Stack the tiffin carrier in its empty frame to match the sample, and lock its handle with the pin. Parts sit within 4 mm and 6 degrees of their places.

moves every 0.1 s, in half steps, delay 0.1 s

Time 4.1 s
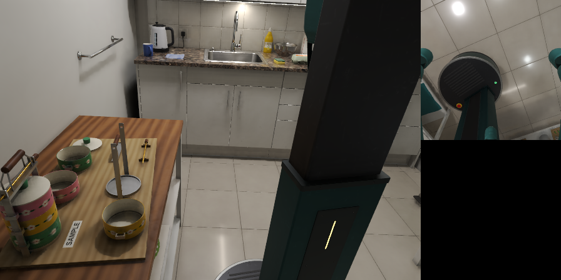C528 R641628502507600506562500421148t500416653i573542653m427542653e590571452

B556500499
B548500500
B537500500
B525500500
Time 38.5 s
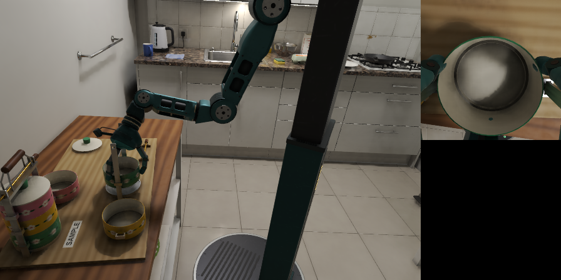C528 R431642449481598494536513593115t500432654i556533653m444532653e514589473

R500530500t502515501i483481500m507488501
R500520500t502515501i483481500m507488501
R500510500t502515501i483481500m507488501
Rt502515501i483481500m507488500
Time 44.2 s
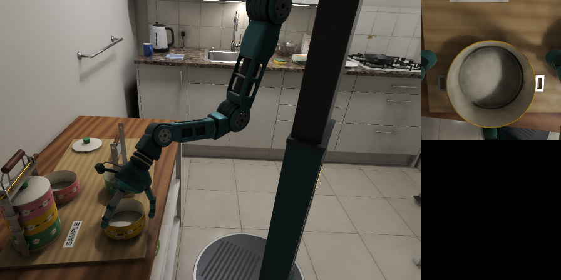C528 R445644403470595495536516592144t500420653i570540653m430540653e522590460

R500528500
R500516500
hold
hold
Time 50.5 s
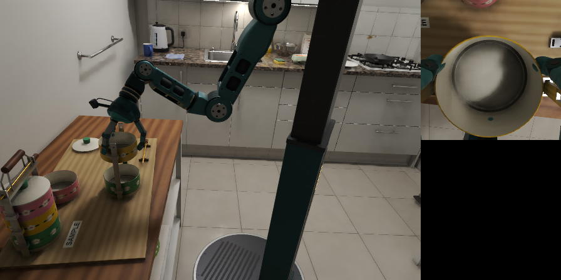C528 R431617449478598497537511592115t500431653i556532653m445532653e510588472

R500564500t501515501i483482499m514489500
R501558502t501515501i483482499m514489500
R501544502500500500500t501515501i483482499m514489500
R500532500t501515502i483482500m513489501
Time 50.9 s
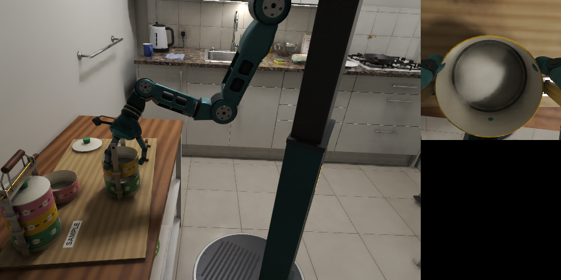C528 R431631449478598497537511592115t500431653i556532653m445532653e514589472

R500522500t501515502i483482500m513489501
R503516500t501515501i483482499m513489500
Rt501516501i484481500m513488500
Rt501516501i484481500m513489500
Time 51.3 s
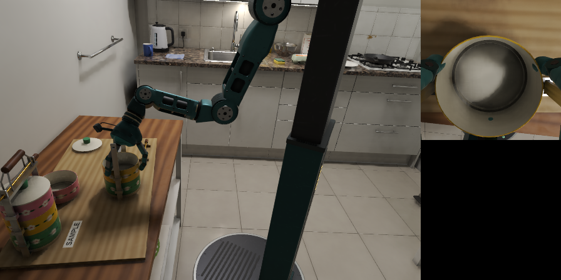C528 R431636449478598497537511592115t500431653i556532653m445532653e515589472

Rt501515502i483481500m513489500
Rt501514501i483481499m513489500
R500500500t501510501i486488500m510491500
Rt500504501i496495501m503497501
Rt500499500i501500500m499500500
Rt500499500i501501500m499501500
Rt500499500i501501500m499501500
Rt500498500i502501500m498501500
Rt500495500i506503500m495503500
Ri506504500m494504500
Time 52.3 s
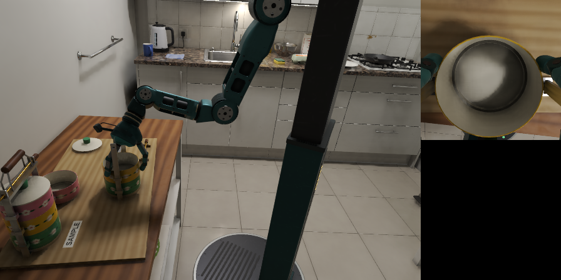C528 R431636449478598497537511592122t500427653i559534653m442533653e515590472

Rt500498500
Rt500501499m497502499
Rm498501499
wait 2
R500478500t500495501i505503500m495503500
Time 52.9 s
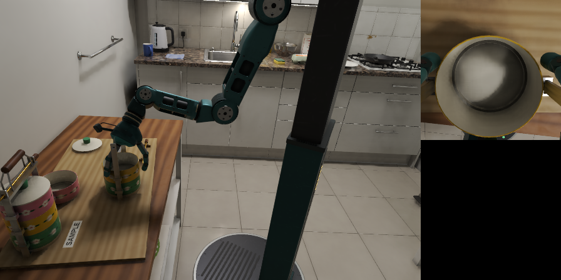C528 R431636449478598497537511592132t500425652i564537653m436537653e515590472

R500452500
R500426500t500496500
R500410500
R500400500
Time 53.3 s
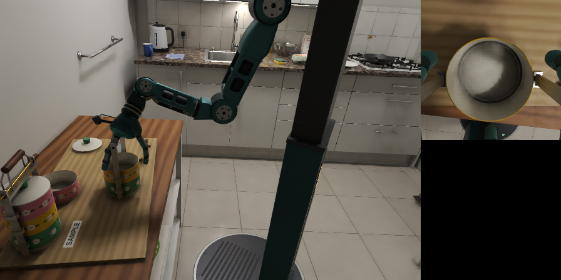C528 R431626449478598497537511592143t500420653i569540653m431540653e514589472

R496400498500500500500
R477410493501500507500
R455426487499500516500
R431456480498500524500
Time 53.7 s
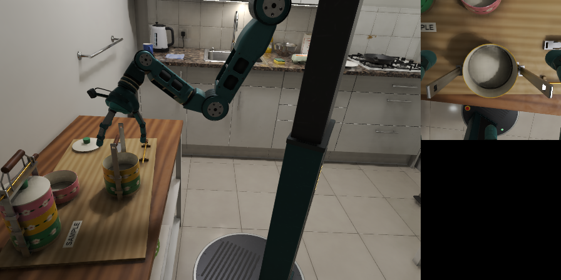C528 R429605449475597497536512592143t500420652i569540653m431540653e505586471

R413482476499502531500
R403488476498506530500
R402482478497510525500
R402480475498512514500
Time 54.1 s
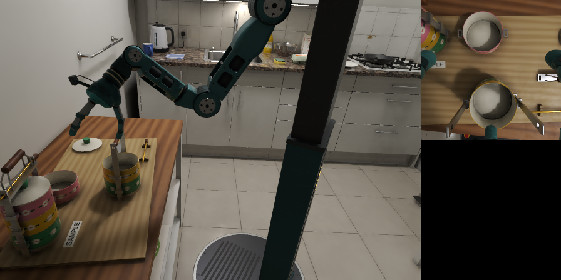C528 R411598444457590497535520591143t500420652i569540653m431540653e499582469

R402482472503510500500
R408486470505508491500
R422492472506508485500
R443494479505506486500
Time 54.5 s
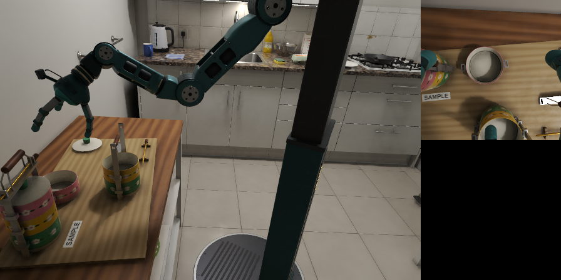C528 R390594439456590501542519589143t500420652i569540653m431540653e483570464

R463494485504502489500
R484498495
hold
hold
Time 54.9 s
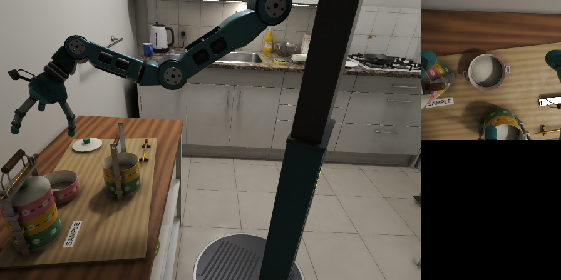C528 R381593435464593505545513588143t500420652i569540653m431540653e473557460

hold
hold
R499506498e499506498
R500518500e499518498
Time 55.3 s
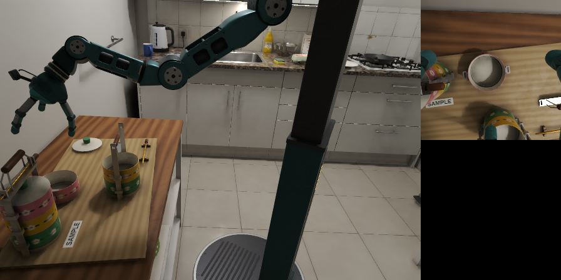C528 R381594435463593505545513588143t500420652i569540653m431540653e473557461

R500532500e500532500
R500542500e500540500
R500552500e500544500
R500550500e500542500
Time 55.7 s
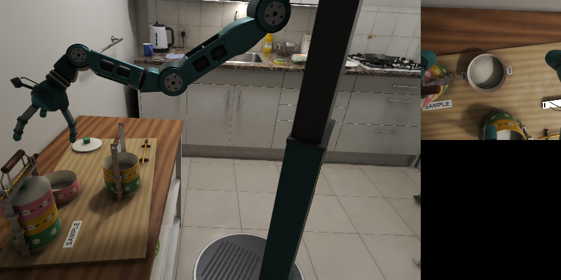C528 R381600435463593505545513588143t500420652i569540653m431540653e473564460

R500544500e500540500
R500536500e500538500
R501536502e500538500
R501536502e500538500
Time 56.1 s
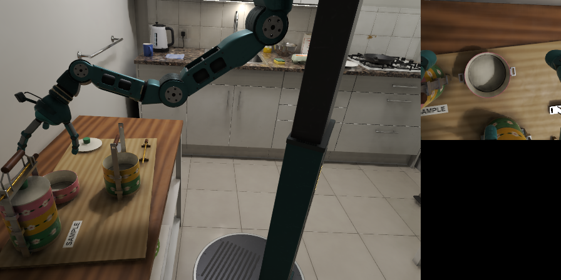C528 R381610435463593505545513588143t500420652i569540653m431540653e473573461

R500538500e500538500
R500538500e499538498
R500538500e499538498
R500536500e499538498
